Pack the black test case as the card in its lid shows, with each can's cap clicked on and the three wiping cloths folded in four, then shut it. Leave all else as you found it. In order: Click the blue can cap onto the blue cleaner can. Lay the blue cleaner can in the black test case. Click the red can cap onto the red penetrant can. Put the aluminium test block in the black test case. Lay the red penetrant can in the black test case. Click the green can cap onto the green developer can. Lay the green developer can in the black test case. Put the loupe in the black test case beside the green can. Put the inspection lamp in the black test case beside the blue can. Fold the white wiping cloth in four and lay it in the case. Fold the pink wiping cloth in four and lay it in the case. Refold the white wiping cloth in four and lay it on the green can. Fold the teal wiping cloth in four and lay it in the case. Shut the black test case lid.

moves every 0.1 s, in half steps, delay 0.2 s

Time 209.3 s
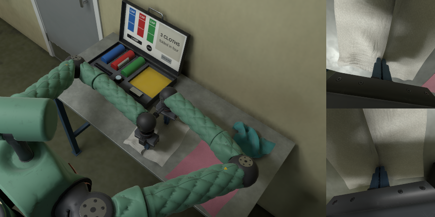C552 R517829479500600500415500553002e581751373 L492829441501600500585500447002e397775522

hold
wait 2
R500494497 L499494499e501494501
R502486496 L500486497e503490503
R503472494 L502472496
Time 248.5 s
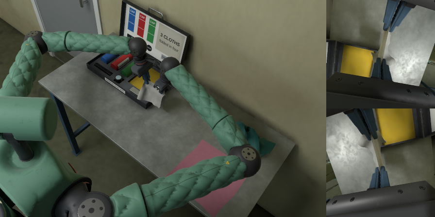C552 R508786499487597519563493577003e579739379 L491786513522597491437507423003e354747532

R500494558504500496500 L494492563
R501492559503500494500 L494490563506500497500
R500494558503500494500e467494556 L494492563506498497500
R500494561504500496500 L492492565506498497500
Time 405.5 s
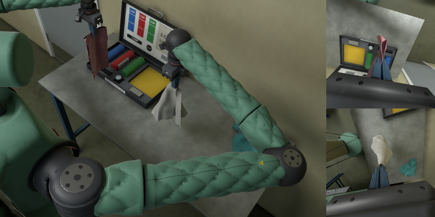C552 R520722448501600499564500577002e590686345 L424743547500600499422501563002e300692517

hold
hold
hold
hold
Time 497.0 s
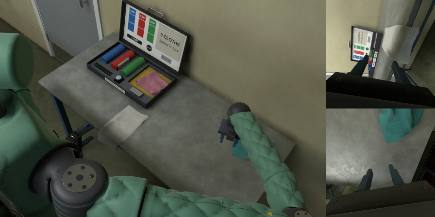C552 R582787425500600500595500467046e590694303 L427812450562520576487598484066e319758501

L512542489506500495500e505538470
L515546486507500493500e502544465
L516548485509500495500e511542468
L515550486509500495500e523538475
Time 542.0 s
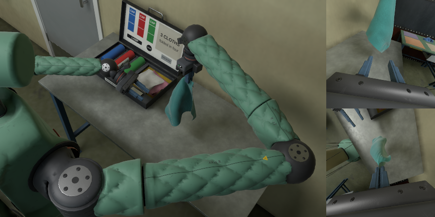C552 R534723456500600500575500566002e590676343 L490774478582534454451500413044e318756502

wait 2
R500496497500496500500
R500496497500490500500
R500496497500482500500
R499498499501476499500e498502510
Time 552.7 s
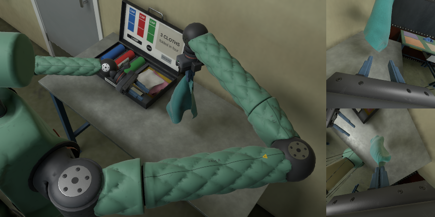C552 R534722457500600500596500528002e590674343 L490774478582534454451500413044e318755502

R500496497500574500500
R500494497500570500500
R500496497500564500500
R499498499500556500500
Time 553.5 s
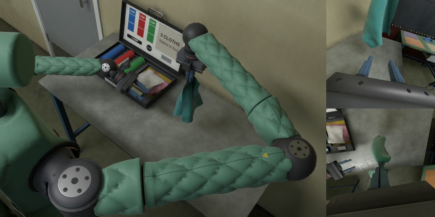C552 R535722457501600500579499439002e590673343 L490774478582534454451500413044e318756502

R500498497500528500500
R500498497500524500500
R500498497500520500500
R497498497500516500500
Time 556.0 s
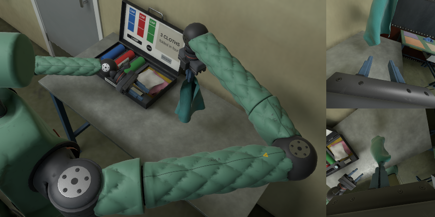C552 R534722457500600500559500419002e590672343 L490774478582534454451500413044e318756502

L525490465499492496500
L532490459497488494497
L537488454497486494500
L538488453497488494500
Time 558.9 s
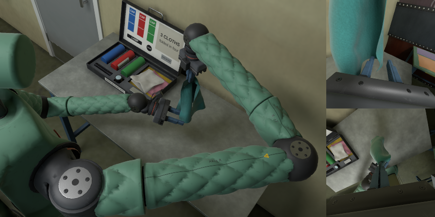C552 R535722456500600500559500419002e590672343 L534773445595521477477500403036e361795472

hold
hold
hold
L496496498500498500497
hold
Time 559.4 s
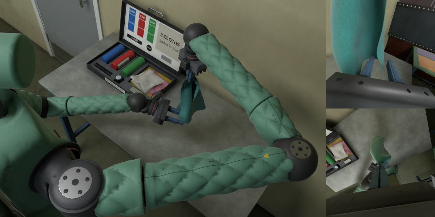C552 R535722456500600500559500419002e590672343 L534773445595521477477500403036e361795472

hold
L497496500500500497497
hold
L497498500500500500497
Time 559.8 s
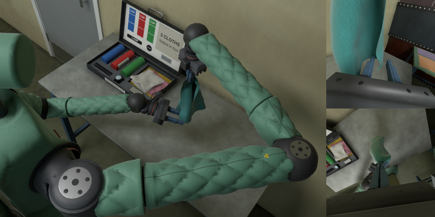C552 R535722456500600500559500419002e590672343 L534772445595521478477500403030e361795471

hold
L497496500500500500497
hold
L496496498500500500497
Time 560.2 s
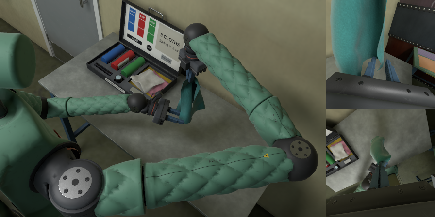C552 R535722456500600500559500419002e590672343 L534773445595521478478500403024e361795471

hold
L497498500500500500497
hold
L499498499500500500497
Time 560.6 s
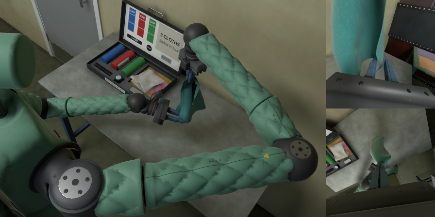C552 R535722456500600500559500419002e590672343 L534773445595521478478500403018e361795471

hold
L496496498500500500497
hold
L496496498501500499497
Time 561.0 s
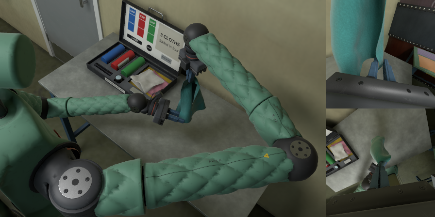C552 R535722456500600500559500419002e590672343 L534773445595521478478500403012e361795471

hold
L497498500500502500497
hold
hold
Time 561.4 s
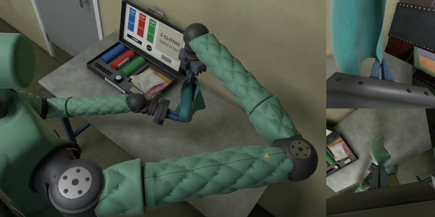C552 R535722456500600500559500419002e590672343 L534773445595521478477500403002e361795471

hold
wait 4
R497498497 L494494503501500504500
R500498497 L488488508503500509500
R503498494500498500500 L483482514504502516500
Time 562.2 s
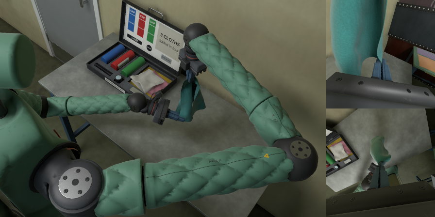C552 R535722456500600500559500419002e590672343 L534773445595521477477500403002e361795472

R504500493500496500500 L478478518505502523500
R506500492500494500500 L474472522508504529500
R507500490500494500500 L471470525509504530500e524450560
R507500490501494499500 L468468527509504533500
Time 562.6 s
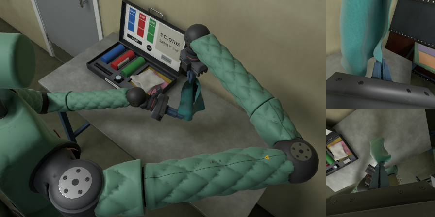C552 R536722455500600500560500420002e590673341 L531770448591534477476500403002e362789480

R506500489501494499500 L468470527507504534500
R507500490500494500500 L468466527509504533500
R507500490500494500500 L470464526510506534500
R507502490499496499500 L471462527510506534500
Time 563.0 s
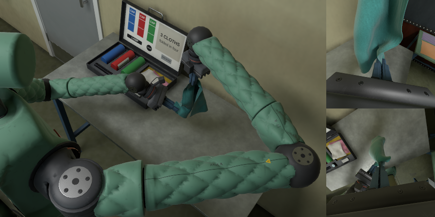C552 R538723453500600500564500423002e591673338 L525764454580556478473500404002e367777493

R507500490499494499500 L472458529510508531500
R507500490500494500500 L471454530512510530500
R507500490500494500500 L471450530512512530500
R506500489500494500500 L472446529512512530500
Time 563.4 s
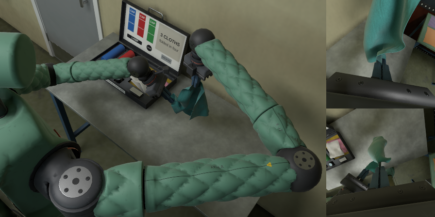C552 R541724452501600500567499426002e591674335 L519756460564574479468501405002e374763505

R505500490500494500500 L474446528512512530500
R507500490500494500500 L475446529512514530500
R507502490500494500500 L477448528512514530500
R507502490500494500500 L478452526512512530500
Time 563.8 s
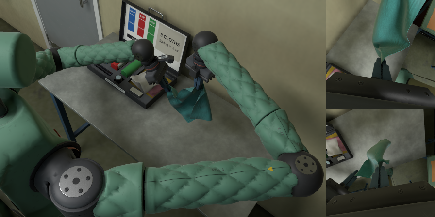C552 R543725450500600500570500429002e591675333 L514745467544588482460501408002e382747514

R506500489e500500497 L479454525513512529500e543416531
R507500490500494500500 L481450523516514529500e536394538
R506498492501494499500 L481448523518514527500e530382538
R506500492501494499500 L484454521516516526500e535386528
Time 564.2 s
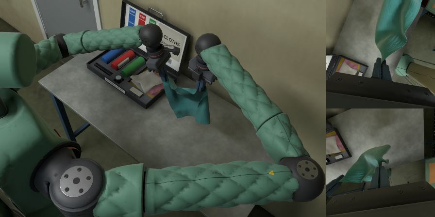C552 R546726447500600500573500431002e591674329 L510736472523597488451500413002e390729521

R506500489500494500500 L487460518516516526500e532392522
R506500492500494500500 L490462515516514523500e534396515
R504498493500496500500 L491468511512510519500e528406509
R503500494 L491476508509508516500e521432505
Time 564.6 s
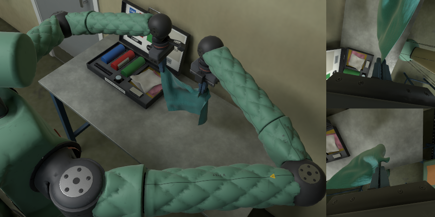C552 R548726446500600500576500435002e592675327 L508727477503600498442501419002e396705527

R500498494499498499500 L493482507507506510500e516452502
L493490504504504504500
hold
hold
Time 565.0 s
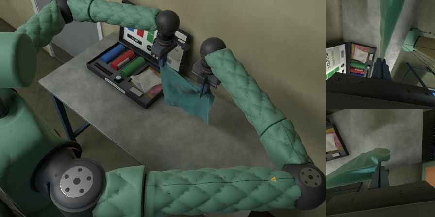C552 R549727445500600500577500436002e592675326 L507723478494600505437500422002e398693528

hold
R500498497
hold
hold
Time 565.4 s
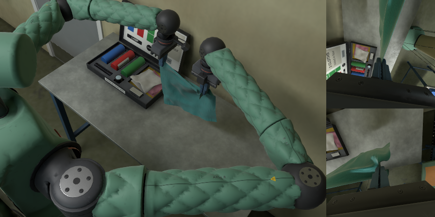C552 R548726445500600500577500436002e592675326 L507723478494600505437500422002e398693528

hold
hold
hold
hold
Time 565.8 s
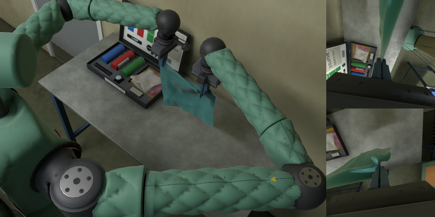C552 R549727445500600500577500436002e592675326 L507723478494600505437500422002e398693528

hold
hold
hold
hold
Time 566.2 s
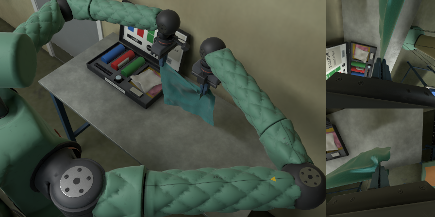C552 R549727445500600500577500436002e592675326 L507723478494600505437500422002e398693528

hold
hold
hold
hold
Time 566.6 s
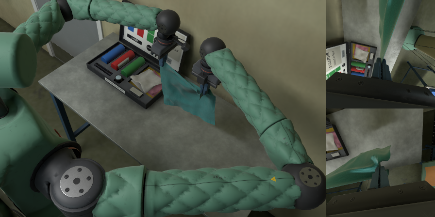C552 R549727445500600500577500436002e592675326 L507723478494600505437500422002e398693528

R497504500503500503500
R496512501507500507500
R491524503511498512500
R490532504514498517500
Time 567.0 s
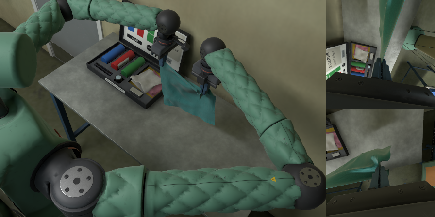C552 R548727445498600502577503436002e592677324 L507723478494600505437500422002e398693528

R487540507518500522500
R487542510520500525500
R484544512522500526500
R481544512523500528500
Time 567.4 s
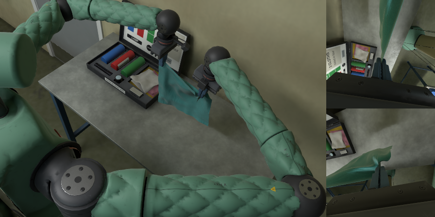C552 R546735447485598513576520438002e592684317 L507723478493600505437500422002e398693528

R480544514523500528500
R480542514522498526500e495544483
R478540515522498526500e495544483
R477538516523500528500e493546487
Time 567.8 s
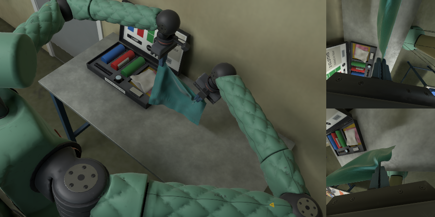C552 R543744450466590528570544443002e591694310 L507723479493600505437500422002e398693528

R475536518523500528500
R474536519522500526500
R473538518522500526500
R474534519522502526500
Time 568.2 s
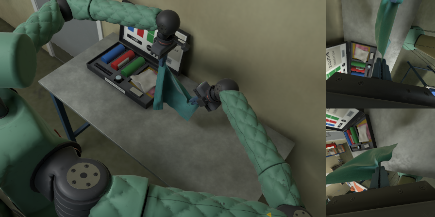C552 R538752453449576541559566453002e589703306 L507723479493600505437500422002e398693528

R477532516520502525500
R480526514518500522500
R483522511512500516500
R488516508510500510500
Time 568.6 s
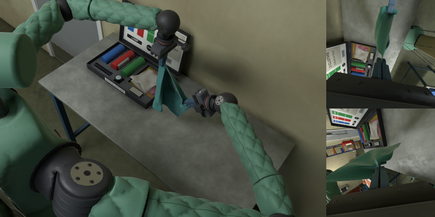C552 R534759457437558551545581463002e587714304 L507723479493600505437500422002e398693528

R493508504
R496502498501500501500
R497500497
hold
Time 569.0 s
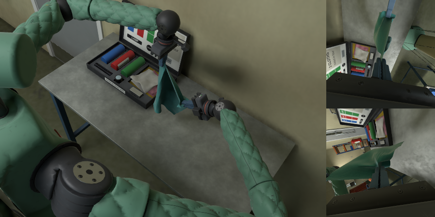C552 R532761459433550555539587469002e586718304 L507723479493600505437500422002e398693528

L497494500
hold
hold
R499500499499500499534
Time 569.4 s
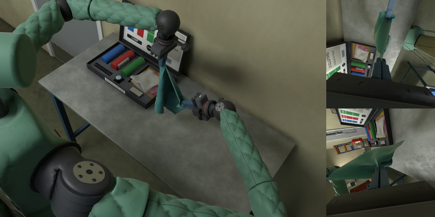C552 R532761459433550555539587469002e586718304 L507723479493600505437500422002e398693528

hold
hold
R496498498
hold
